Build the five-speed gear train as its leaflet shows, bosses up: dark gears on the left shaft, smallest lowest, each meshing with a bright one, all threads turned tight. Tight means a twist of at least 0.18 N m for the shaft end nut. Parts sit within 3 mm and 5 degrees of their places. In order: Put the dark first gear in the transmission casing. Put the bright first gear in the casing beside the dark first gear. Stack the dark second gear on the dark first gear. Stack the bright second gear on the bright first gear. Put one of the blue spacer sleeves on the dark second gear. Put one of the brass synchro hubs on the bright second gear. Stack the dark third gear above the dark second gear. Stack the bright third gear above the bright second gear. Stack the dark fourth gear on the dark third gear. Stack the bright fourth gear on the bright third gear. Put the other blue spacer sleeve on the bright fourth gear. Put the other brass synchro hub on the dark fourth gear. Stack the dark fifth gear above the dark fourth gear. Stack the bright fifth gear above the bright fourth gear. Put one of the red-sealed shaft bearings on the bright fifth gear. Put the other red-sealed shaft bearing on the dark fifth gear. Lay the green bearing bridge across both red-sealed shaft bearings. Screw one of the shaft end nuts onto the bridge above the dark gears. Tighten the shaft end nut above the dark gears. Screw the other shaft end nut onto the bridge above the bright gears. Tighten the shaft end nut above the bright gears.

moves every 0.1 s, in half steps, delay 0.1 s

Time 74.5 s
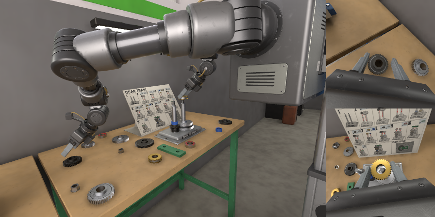C513 R529539483443571542559500581055e593453498 L398579411429571505507500600057e449489357

R500576500 L501542499
R501586499e487574507 L501532499500500500500
R501590499e492576506 L501516499
R501588499
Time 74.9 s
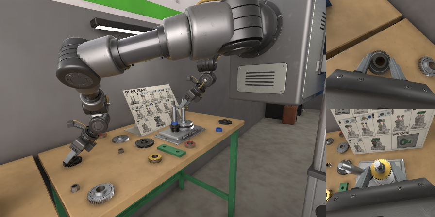C513 R529555483443571542559500581055e591466499 L398586411429571505507500600051e450494359

R501576499
R501556499 L500500500
R501536501
R501522501
